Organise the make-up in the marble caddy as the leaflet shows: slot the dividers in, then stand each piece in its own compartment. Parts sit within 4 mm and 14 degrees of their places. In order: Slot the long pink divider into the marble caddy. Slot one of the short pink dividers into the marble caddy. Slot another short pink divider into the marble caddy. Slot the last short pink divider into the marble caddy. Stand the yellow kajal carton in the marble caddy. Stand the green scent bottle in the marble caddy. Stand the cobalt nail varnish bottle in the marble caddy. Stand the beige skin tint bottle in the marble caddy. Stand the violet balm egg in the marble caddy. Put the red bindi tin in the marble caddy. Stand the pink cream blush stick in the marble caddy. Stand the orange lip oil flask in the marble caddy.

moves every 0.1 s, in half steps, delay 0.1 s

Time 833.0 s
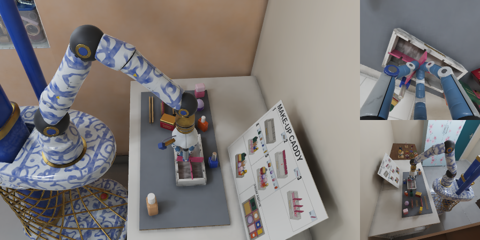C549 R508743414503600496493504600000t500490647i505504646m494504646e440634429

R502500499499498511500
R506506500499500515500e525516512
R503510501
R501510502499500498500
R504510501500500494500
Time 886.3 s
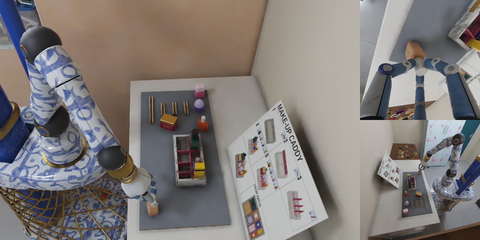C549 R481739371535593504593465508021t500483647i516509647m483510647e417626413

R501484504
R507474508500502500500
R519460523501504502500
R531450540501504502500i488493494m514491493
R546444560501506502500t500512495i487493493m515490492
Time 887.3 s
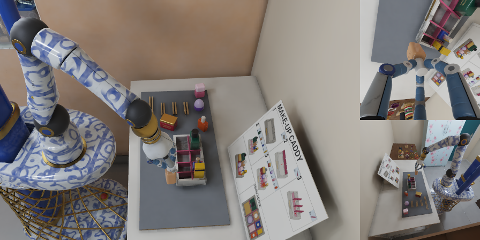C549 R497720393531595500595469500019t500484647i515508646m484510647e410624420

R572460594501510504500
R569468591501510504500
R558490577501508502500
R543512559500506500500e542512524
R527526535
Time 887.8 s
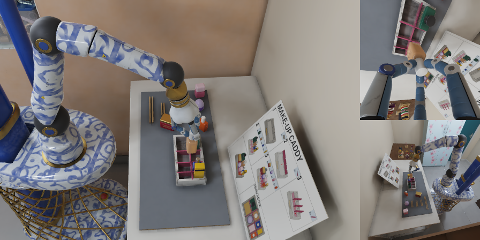C549 R514711416526596498596474492019t500484647i515508646m484510647e420626424

R514528516
R503518503502500499500
hold
hold
hold
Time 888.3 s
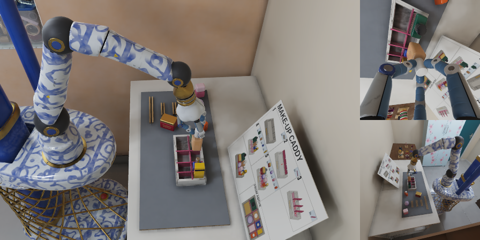C549 R518716421526597498596474490019t500484647i515508646m484510647e425628427

hold
R497506497498502494500t500513494i483492491m517489491
R495518498499502490500
R496538499
R498554501
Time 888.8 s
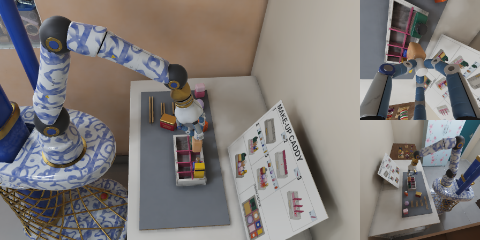C549 R517719420530595497595470489019t500484647i515509646m484510647e424627427

R500552500
R499536498
R497524499
R500520500
R500524500
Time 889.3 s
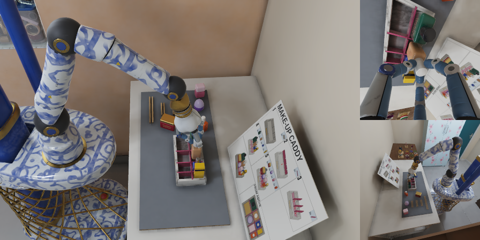C549 R517730420530595497595470489019t500484647i515509646m483509647e428629427

R500528500
R500526500
R500520500
R498516501
R498510501
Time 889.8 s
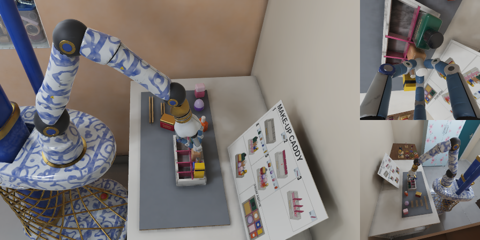C549 R517736420530595497595470489019t500484647i515509646m483509647e431630428

R500504500
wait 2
Rt500507497i492496496m509495496
R500500500500502500500t500499500i500499500m501500500
Ri501500500m499500500
Rt500498500i501501500m499500500
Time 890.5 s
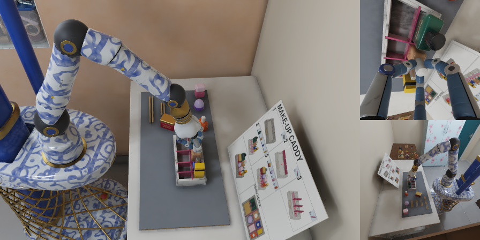C549 R517737420530595497595469489020t500483647i516509647m483510647e432630428

Rt500498500i501501500m498501500
R499496498t500498500i502502500m498501500
R499480498500498500500t500491500i507505500m493504500
R500458500t500488499i511506499m490505499
R500436506496492501500t500490500i508505500m493504500
R501426516494482500500m496502500
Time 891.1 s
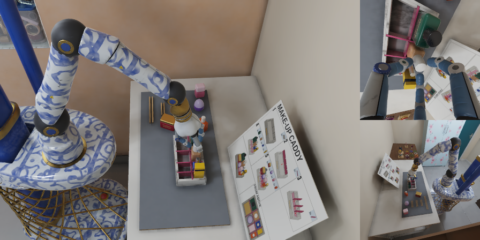C549 R517733420530595497595469489037t500474647i523513647m476514647e430629427

R505444545489462498500t500498500i502501500m499501500
R508470571485442493500
R508492584482432485500
R506506578483432481500
R505512570481432477500
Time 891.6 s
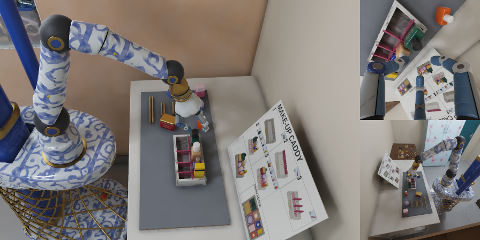C549 R519721433536593499589465529047t500468647i528516646m473516647e423627428

R506516568481432477500
R506516566478432478500
R505516564475432481500
R505516564473434488500
R507514563472434497500
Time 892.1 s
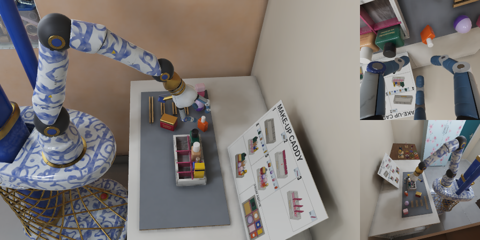C549 R520725451551586510547463580048t500468647i528516646m473516647e422627429

R509516564468436507500
R509514563465436516500
R509514563466438524500
R511516562469440527500
R511520562472440531500e579548532
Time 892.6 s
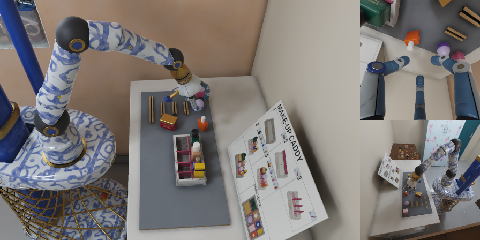C549 R522729468537592511495490599048t500468647i528516646m473516647e434632432

R511524562474442534500
R509532564477442533500
R510540560484446529500
R506540542490458520500
R503534522496474512500
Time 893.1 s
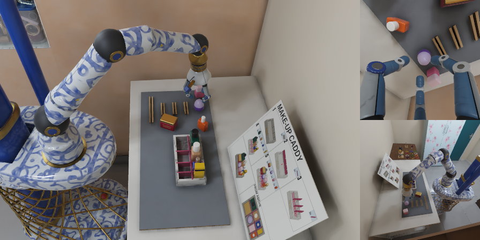C549 R524737485503600501442502582048t500468647i528516646m473516647e457651443

R501520510499486504500
hold
hold
hold
R498512501500498500500
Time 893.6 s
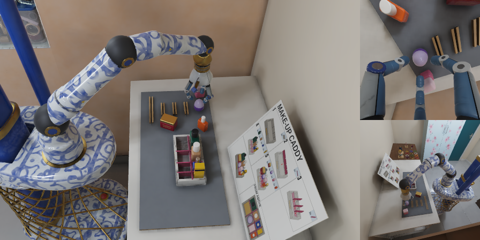C549 R524741487500600500435500576048t500468647i528516646m473516647e459653444

R499526503502496499500
R499536504
R499534503
R500526500500500500500
R500518500
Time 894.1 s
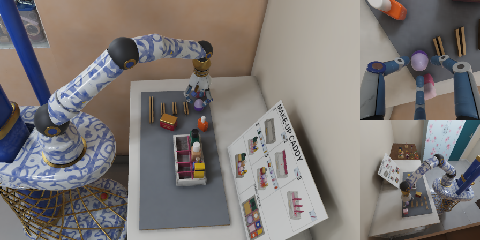C549 R524747487500600500434500575048t500468647i528516646m473516647e461655444

R500510500
hold
hold
hold
Rt500505500i496498500m505497500
hold
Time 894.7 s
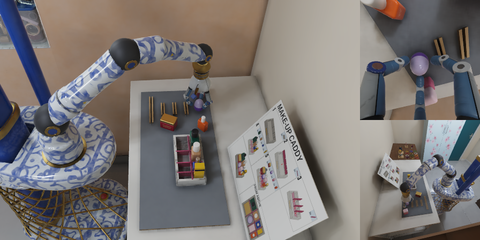C549 R524750487500600500434500575048t500468647i528516646m473516647e462656445

Rt500505500i496498500
Rt500505500i496498500m505497500
Rt500505500i496498500m505497500
Rt500505500i496497500m505497500
Rt500499500i496497500m500500499
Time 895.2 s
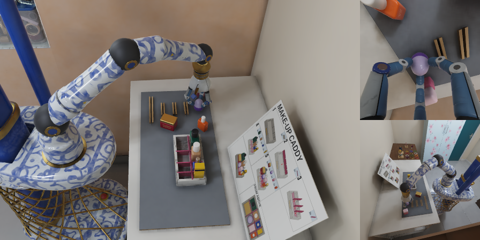C549 R524750487500600500434500575033t500476647i522513646m479512647e462656445

Ri499499500
Rt500505498i496498498m506496497
Rt500510497i493497497m511494496
R500498500m510494497
R499494498i493496497
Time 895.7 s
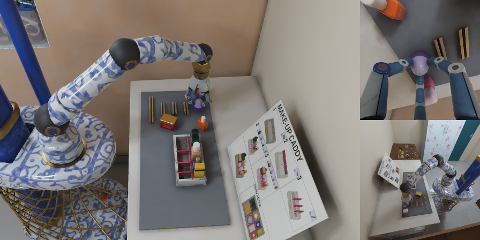C549 R524750487500600500434500575030t500477647i520512646m481512646e461656445

R500484500t500507498
R499470498
R497448492
R495430480
R488422453
